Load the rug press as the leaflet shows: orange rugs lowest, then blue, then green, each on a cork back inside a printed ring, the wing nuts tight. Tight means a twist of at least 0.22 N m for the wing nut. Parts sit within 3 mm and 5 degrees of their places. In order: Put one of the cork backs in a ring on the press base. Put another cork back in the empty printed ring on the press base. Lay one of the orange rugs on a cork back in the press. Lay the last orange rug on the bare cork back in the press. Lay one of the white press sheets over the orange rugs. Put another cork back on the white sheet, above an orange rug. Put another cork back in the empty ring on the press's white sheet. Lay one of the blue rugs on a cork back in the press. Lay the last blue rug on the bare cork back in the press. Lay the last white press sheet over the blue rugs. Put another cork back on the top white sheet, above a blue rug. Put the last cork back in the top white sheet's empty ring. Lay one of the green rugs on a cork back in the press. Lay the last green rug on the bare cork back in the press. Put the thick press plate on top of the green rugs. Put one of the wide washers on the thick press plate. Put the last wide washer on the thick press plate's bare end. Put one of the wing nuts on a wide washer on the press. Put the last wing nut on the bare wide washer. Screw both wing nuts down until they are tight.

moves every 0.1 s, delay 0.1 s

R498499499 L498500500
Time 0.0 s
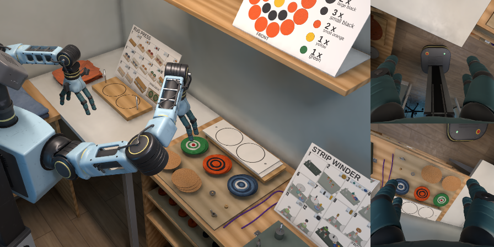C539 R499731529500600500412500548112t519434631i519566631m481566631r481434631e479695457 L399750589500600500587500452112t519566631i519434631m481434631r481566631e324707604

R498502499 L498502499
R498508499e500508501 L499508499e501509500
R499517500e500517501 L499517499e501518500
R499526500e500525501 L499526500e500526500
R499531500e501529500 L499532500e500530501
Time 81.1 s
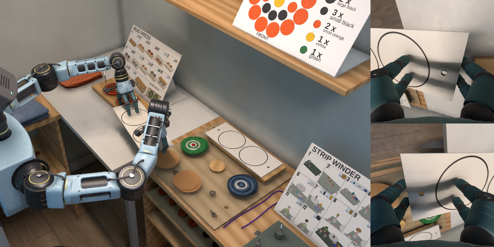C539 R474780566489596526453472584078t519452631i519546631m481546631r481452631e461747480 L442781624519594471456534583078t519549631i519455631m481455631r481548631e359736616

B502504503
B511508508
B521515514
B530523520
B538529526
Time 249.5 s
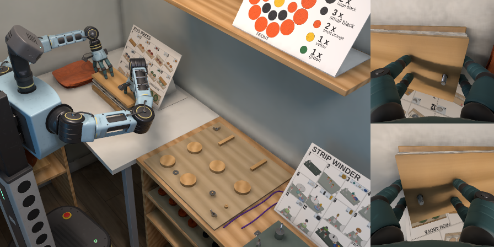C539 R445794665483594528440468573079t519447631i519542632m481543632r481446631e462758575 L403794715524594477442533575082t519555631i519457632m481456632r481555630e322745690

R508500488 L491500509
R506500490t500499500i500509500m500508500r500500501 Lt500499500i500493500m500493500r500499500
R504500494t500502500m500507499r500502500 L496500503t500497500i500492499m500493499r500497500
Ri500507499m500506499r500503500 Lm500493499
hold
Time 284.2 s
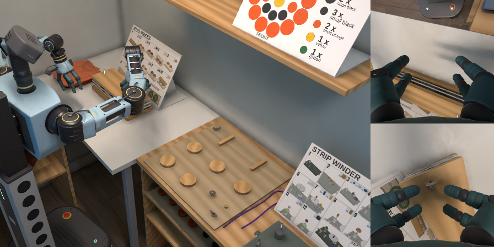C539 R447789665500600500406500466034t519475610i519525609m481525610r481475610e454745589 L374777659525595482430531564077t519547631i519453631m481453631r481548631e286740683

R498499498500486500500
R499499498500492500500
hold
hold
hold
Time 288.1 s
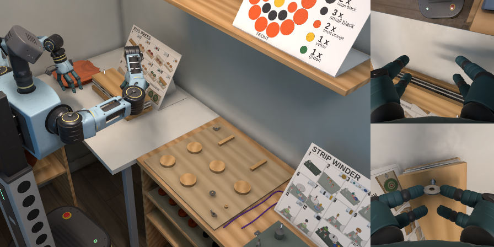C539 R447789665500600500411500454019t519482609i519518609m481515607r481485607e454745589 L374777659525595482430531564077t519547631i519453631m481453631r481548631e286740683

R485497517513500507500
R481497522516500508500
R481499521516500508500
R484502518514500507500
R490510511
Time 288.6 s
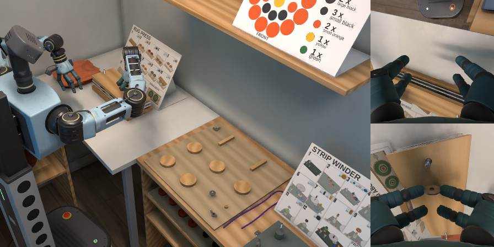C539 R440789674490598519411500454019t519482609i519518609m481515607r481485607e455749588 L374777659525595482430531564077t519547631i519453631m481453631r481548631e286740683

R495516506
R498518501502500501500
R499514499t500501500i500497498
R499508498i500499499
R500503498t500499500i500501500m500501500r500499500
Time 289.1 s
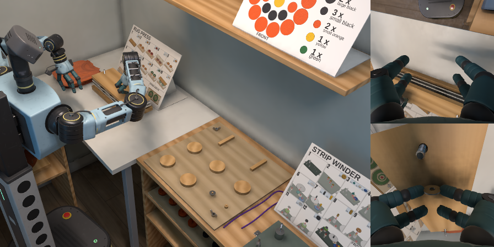C539 R438795676487596525411500454019t519482609i519518609m481515607r481485607e455753587 L374777659525595482430531564077t519547631i519453631m481453631r481548631e286740683

Rt500497499i500504500m500503500r500497500
Rt500495499i500505500m500506500r500494500
Rt500493501i500507501m500508502r500492502
Rt500495501i500505501m500507502r500493502
Rt500498501m500505502r500495502
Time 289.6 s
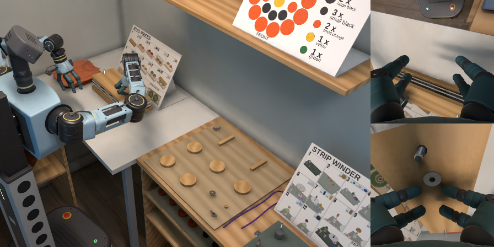C539 R438795676487596525411500454031t519476609i519523609m481521608r481479608e455753587 L374777659525595482430531564077t519547631i519453631m481453631r481548631e286740683

Ri500501500
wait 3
R500498499
R500492498
R500486497498500499500m500501500
R501486496493500497500
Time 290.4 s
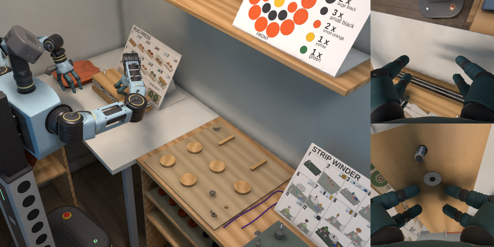C539 R438794676487596525411500454034t519475610i519525610m481524609r481476609e455752587 L374777659525595482430531564077t519547631i519453631m481453631r481548631e286740683

R502489495489500494500
R502493495486500492500
R502495494485500492500
R502495494487500493500
R501496495490500495500
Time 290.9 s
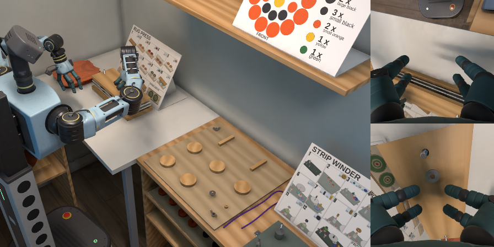C539 R439790674496600507411500454034t519475610i519525610m481525609r481476609e448746595 L374777659525595482430531564077t519547631i519453631m481453631r481548631e286740683

R501497496494500497500
hold
hold
hold
R500508498500499499500
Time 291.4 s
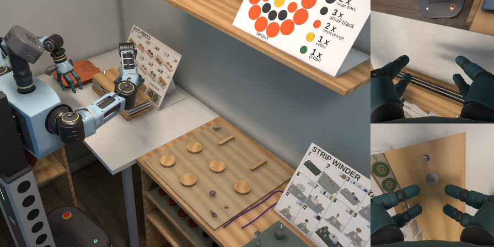C539 R440790673499600500411500454034t519475610i519525610m481525609r481476609e445745597 L374777659525595482430531564077t519547631i519453631m481453631r481548631e286740683

R499517499
R500522498
R500521499
R500514498e501504498
R500507498
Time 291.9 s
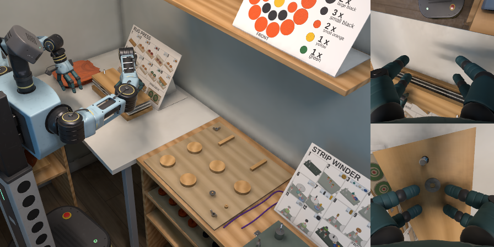C539 R439797673500600500411500454034t519475610i519525610m481525609r481476609e445748597 L374777659525595482430531564077t519547631i519453631m481453631r481548631e286740683

hold
Rr500499500
hold
Rt500505500i500495500m500495500r500505500
hold
Rt500505500m500495500
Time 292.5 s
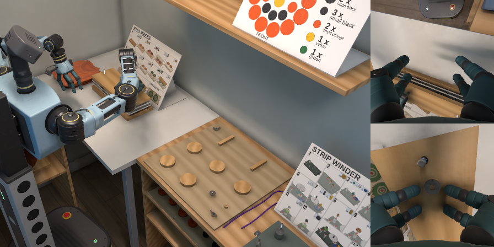C539 R439798673500600500411500453030t519477609i519523609m481523609r481477609e446748597 L374777659525595482430531564077t519547631i519453631m481453631r481548631e286740683

Rt500505500i500495500m500495500r500505500
Rt500505500i500495500m500495500r500505500
Rt500505500i500495500m500495500r500505500
Rt500505500i500495500m500495500r500505500
Rt500505500i500495500m500495500r500505500
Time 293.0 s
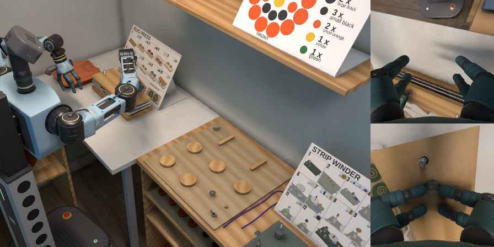C539 R439798673500600500411500453014t519486609i519516609m481515609r481485609e446748597 L374777659525595482430531564077t519547631i519453631m481453631r481548631e286740683

Rt500505500i500495500m500495500r500505500
Rt500500499i500500501m500495500r500505500
Rt500500499i500500499m500495500r500505500
Ri500500499m500495500r500505500
Rm500495501r500505501
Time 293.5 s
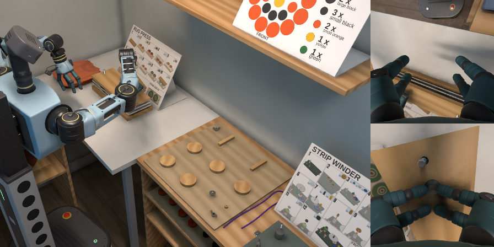C539 R439798673500600500411500454013t519486609i519515609m481508609r481492609e446748597 L374777659525595482430531564077t519547631i519453631m481453631r481548631e286740683

Rm500499500r500501500
Rt500502499i500497498m500499498r500501498
Ri500496498m500498497r500502497
hold
Rt500503498i500495498
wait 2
R500496499
R500491499
R500485499
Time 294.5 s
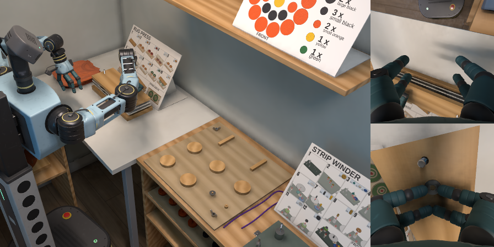C539 R439798673500600500411500454012t519486609i519515609m481507608r481494608e446747597 L374777659525595482430531564077t519547631i519453631m481453631r481548631e286740683

R500481498
R503482495
R506485491
R511490488
R513495485
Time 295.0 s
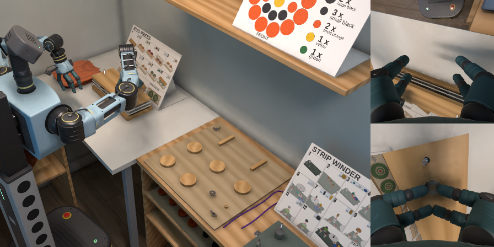C539 R441791672500600500411500454012t519487609i519515609m481507608r481494608e448745595 L374777659525595482430531564077t519547631i519453631m481453631r481548631e286740683

R514498485
R513500485
R509503489
R506506492
hold
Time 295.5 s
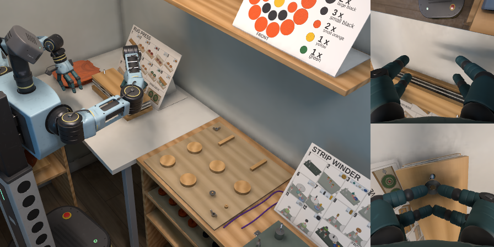C539 R446790667500600500411500454012t519487609i519515609m481507608r481494608e453746590 L374777659525595482430531564077t519547631i519453631m481453631r481548631e286740683

hold
hold
hold
R499501499
R500502498
R500504498
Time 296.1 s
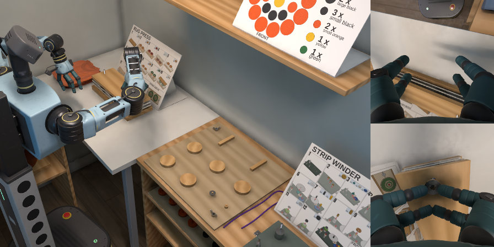C539 R446792666500600500411500454012t519487609i519515609m481507608r481494608e453746590 L374777659525595482430531564077t519547631i519453631m481453631r481548631e286740683

R500504498
Rt500502499i500495496r500502499
hold
hold
R500503499
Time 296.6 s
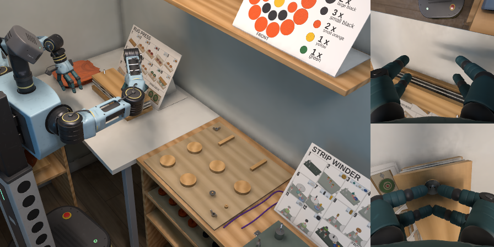C539 R446793666500600500411500454012t519486609i519515609m481507608r481494608e453747590 L374777659525595482430531564077t519547631i519453631m481453631r481548631e286740683

R500508499
R500511499
R500512499t500502499i500497498
Rt500501500i500499500m500499500r500501500
Rt500499500i500501500m500501500r500499500
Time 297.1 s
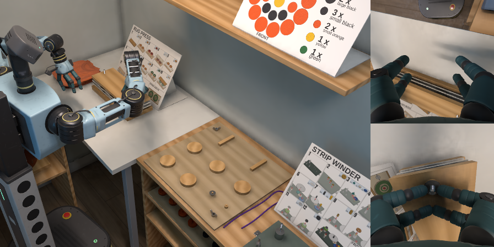C539 R446797666500600500411500454012t519486609i519515608m481507608r481494608e453749590 L374777659525595482430531564077t519547631i519453631m481453631r481548631e286740683

Rt500496500i500503500m500503500r500497500
R500500498t500494500i500506500m500506500r500494500
Rt500490501i500510502m500516501r500484501
Rt500492500i500508500m500515501r500485501
Rt500495500i500505500m500512501r500488501
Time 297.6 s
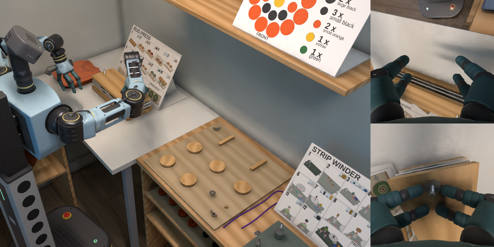C539 R446798666500600500411500454027t519479610i519521609m481516609r481484609e453749590 L374777659525595482430531564077t519547631i519453631m481453631r481548631e286740683

hold
Ri500501500
R500498499
R500492499r500499500
R500485499
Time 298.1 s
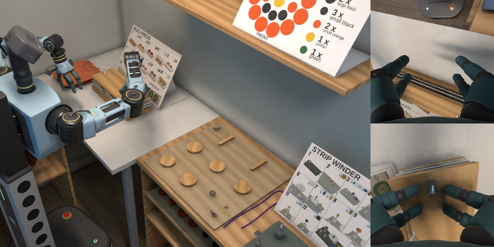C539 R446797666500600500411500454033t519475609i519525609m481524609r481476609e453749590 L374777659525595482430531564077t519547631i519453631m481453631r481548631e286740683

R500481498
R500481498
R500487498
hold
hold
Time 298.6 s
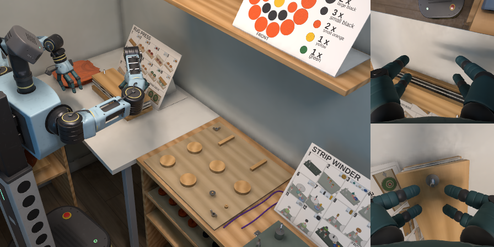C539 R446791666500600500411500454033t519475609i519525609m481524609r481475609e453746590 L374777659525595482430531564077t519547631i519453631m481453631r481548631e286740683

hold
R501488494e503491498 L507500507
R502477486500501500500 L516500518
R507475467500507499500 L527500531
R512481448500514500500 L533500539
